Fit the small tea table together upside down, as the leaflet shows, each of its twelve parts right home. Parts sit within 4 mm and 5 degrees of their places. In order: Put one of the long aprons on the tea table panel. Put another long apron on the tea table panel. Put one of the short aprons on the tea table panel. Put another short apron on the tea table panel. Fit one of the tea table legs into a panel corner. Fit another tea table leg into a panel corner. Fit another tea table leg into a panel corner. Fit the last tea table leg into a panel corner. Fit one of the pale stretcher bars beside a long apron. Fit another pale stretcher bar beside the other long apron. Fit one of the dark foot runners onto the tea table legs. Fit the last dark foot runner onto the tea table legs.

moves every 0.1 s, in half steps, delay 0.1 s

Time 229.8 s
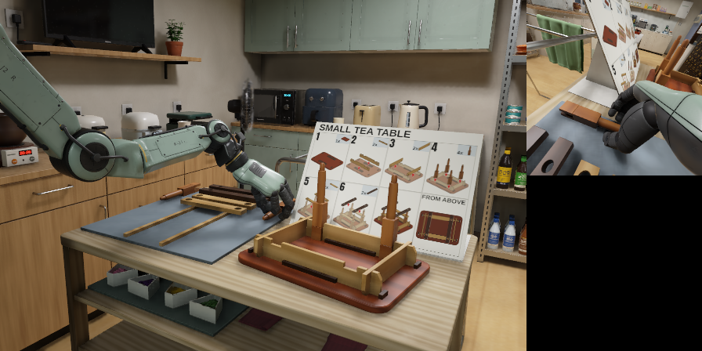C512 R509585531519591536588500453034t520530648i531583650m508583649r487548580e412536458

Rt500504500i500496500m500496500
Rt500507500i500493500m500492500
Rt500510500i500490500m500501500
Rt500499500i500502500m500500499
Rt500501499i500503500m500498499r500500498
Rt500505498i499499499m500492499r500500496
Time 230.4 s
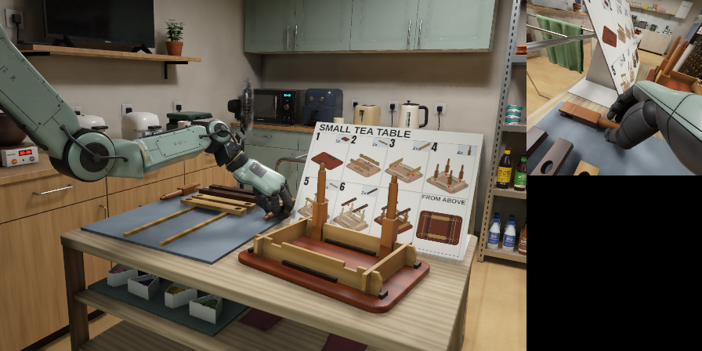C512 R509585531519591536588500453024t520536648i531577650m508582649r487548580e412536457

Rt500508498i499495499
Rt500507499i500495499m500492498r500500496
Rt500505499r500500497
R498500498t501505499i500498500m500496499r500500497
R494500492t501506499i499497500r500501497
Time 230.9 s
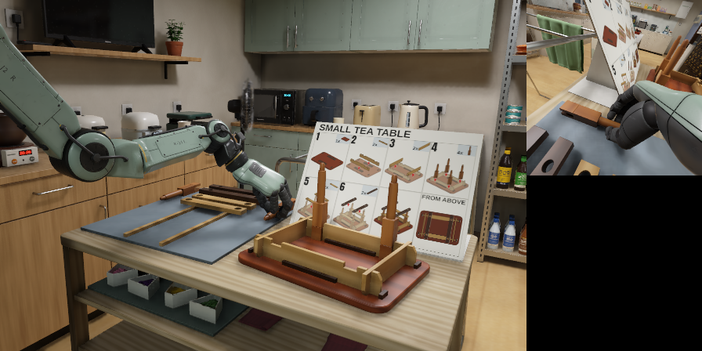C512 R509585531519591536588500453014t520542647i530574649m508575649r487549574e412536457

R491500484t500508498i499496499m499495498r500501497
R485500473t500509497i499495499m499494498r500501497
R480500463t500510497i500495499m499493498r500501497
R476502459
R476502461m500494498r500501498
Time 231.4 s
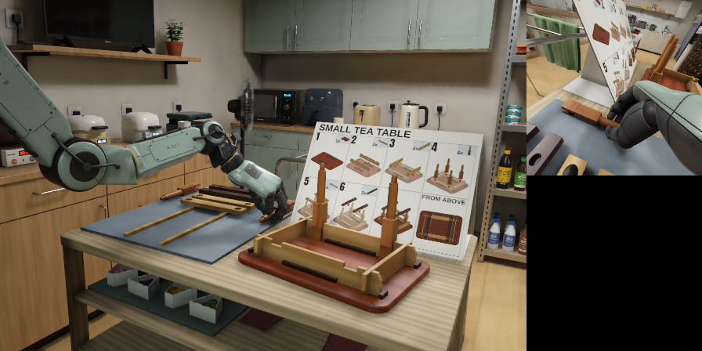C512 R506585525519591536588500453012t520543647i530573649m508574649r487550569e408540452

R481500469t500511497i499495499m500494498r500501499
R489500479t500508498i499496499m500495498
Rt500503499i500499499m500498499
R498502498t500499500i500501500m499500500r500499501
Rm500501500
